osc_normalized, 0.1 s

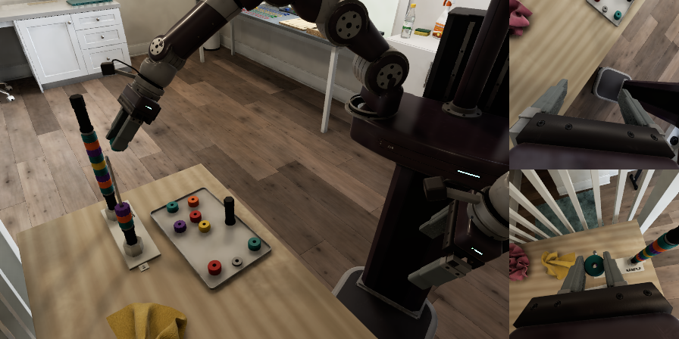R 549 -583 363, 64 -20 -74, -31 -95 -1, 34. L 420 60 327, -5 -40 -92, -98 -16 12, 94. Base. Camera 873 60 763, -63 -49 -60, -61 79 0

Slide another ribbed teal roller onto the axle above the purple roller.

[0.055, -0.015, -0.005, 0.015, 0.021, 0.000, 0.49, 0.000, 0.000, 0.000, 0.000, 0.000, 0.000, -1.00, 0.000, 0.000, 0.000]
